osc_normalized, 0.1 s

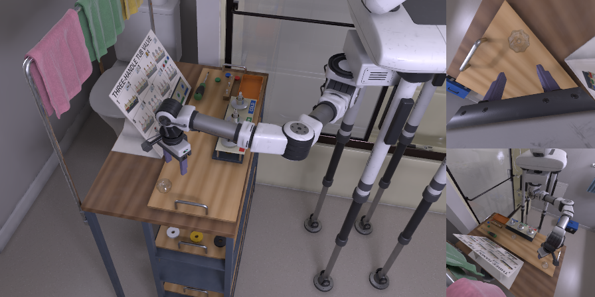R 792 221 104, -2 -1 -100, 71 -71 0, 64. Camera 663 1103 1096, -2 -69 -72, -100 1 2

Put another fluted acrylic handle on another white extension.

[0.061, 0.049, -0.044, 0.009, 0.001, -0.054, -0.17]
